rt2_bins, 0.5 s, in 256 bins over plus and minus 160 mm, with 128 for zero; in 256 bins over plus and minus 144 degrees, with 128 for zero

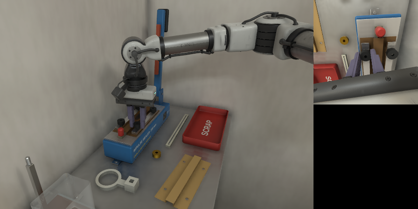R 782 52 98, 0 0 -100, 85 53 0, 24. Base. Camera 345 405 428, 64 -64 -43, -71 -71 0

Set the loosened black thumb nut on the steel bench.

0 128 128 128 128 128 177 223 128 128 128
